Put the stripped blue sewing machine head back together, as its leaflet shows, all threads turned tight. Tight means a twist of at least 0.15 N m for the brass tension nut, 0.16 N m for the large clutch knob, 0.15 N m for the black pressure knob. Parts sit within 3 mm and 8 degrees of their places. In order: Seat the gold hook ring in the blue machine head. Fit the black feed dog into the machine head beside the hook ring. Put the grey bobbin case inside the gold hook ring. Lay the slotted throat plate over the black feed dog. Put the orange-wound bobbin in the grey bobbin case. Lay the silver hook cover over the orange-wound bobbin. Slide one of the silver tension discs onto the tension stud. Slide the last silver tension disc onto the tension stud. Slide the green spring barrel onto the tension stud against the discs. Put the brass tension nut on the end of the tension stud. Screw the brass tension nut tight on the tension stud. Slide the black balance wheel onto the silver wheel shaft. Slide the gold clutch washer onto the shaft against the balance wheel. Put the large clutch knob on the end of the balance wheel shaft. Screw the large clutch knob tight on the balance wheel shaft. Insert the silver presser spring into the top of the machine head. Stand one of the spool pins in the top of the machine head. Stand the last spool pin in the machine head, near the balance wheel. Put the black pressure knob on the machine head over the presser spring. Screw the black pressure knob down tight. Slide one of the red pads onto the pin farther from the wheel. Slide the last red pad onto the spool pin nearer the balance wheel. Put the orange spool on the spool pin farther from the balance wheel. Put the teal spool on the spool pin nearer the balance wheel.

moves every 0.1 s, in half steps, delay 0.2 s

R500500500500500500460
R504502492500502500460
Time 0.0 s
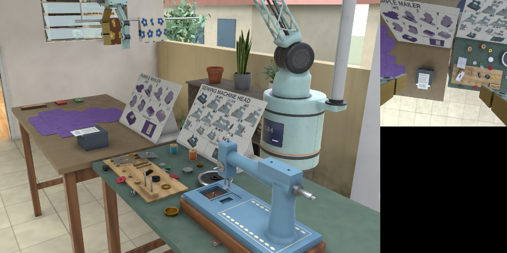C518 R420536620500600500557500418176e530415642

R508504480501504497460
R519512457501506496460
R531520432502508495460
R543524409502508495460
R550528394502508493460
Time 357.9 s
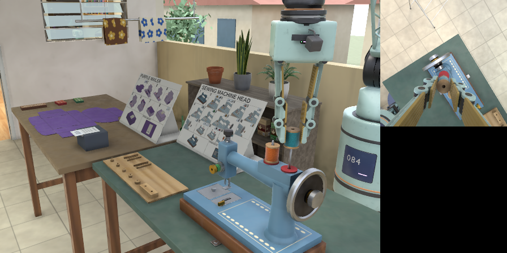C518 R553565439500600500401500510033e619412509

hold
hold
R500504500
R500508500
R500510500
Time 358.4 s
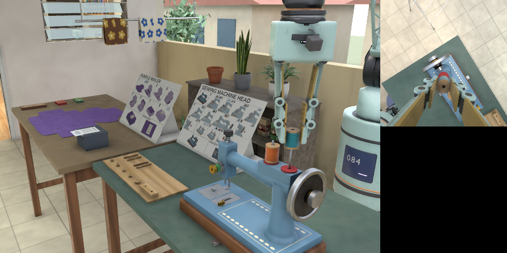C518 R553565439500600498400500510033e619412510

R500510500
hold
hold
hold
hold
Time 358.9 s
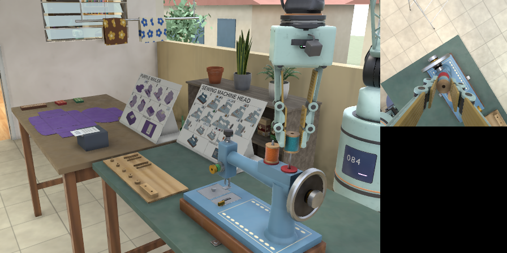C518 R553568439500600498400500510033e619413509

R500508500
R500518500
R500530500
R500536500
R500538500
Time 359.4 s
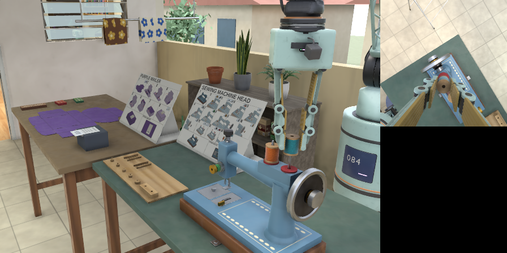C518 R553570439500600498400500510033e618413508

R500538500
R500528500
R500518500
R501508502
hold
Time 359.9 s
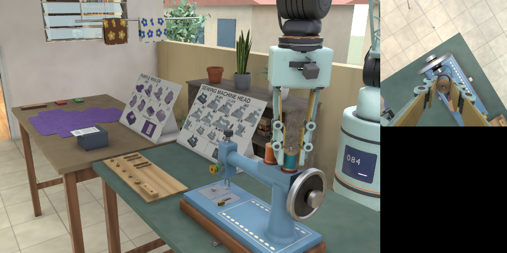C518 R553579439500600498400500510033e614416505

hold
R500506500502500499510
R500506500500500500509
R500506500500500500500
hold
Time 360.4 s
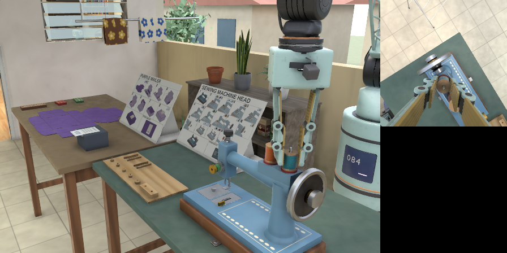C518 R553579439500600498400500510035e614417504

R500496500
R500484500
R500470500
R500454500
R500444500
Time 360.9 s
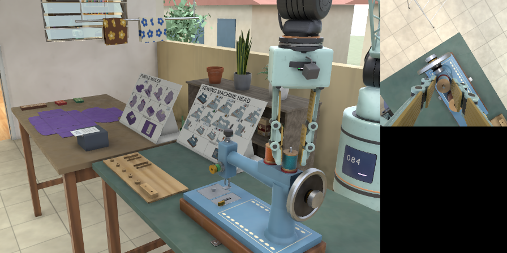C518 R553578439500600498400500510042e615416505

R503432503
R513428508
R541430528
R569442546
R575458552
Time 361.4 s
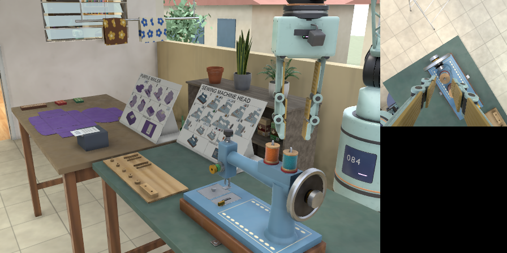C518 R555561440499600498401500510042e621411512

R564474543
R544490529
R528494520
R511498509
hold
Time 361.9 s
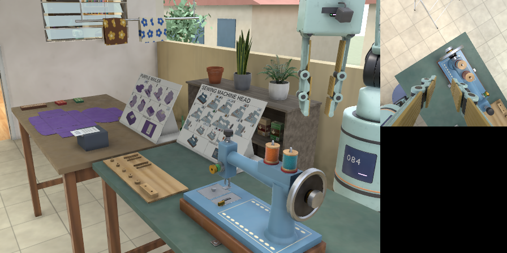C518 R571553451498600497401498510042e636401525

hold
hold
hold
hold
hold
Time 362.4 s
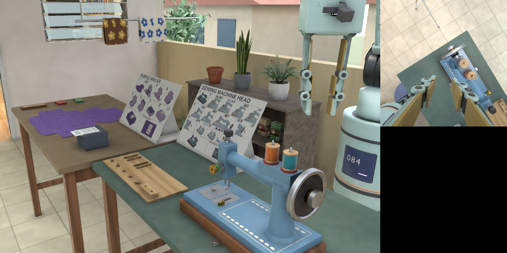C518 R572553452500600498400500510042e637401526

hold
hold
hold
hold
hold
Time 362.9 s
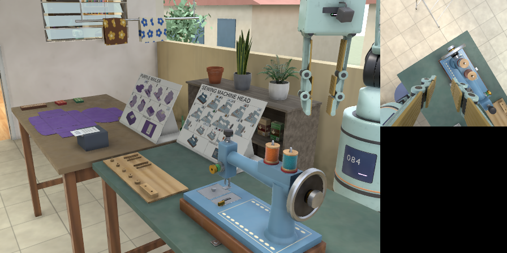C518 R572553452500600498400500510042e637401525

hold
hold
hold
hold
hold
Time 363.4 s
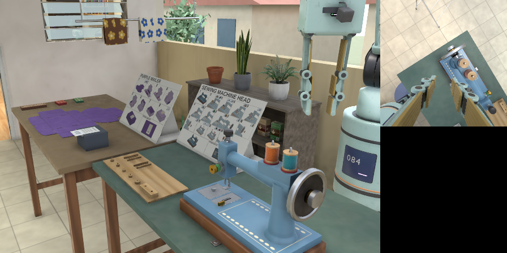C518 R572553452500600498400500510042e637401525

done
